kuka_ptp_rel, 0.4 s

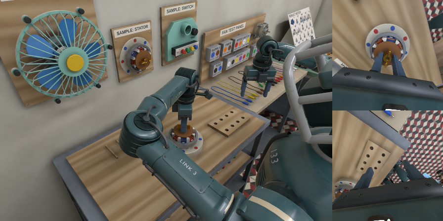R joints 120 72 -96 114 -72 106 -91, 369 -331 158, 0 0 -100, -71 -71 0, 84. L joints 110 12 -99 84 -70 88 -65, 462 -1 109, 0 0 -100, -71 71 0, 26. Torso joints 294. Base. Camera 39 463 642, 60 -54 -59, -67 -74 -1

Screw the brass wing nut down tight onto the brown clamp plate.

L: PTP_REL {A1 1.52, A2 -0.21, A3 1.29, A4 -1.34, A5 1.32, A6 2.13, A7 -0.64}
L: GRIP(36.0)
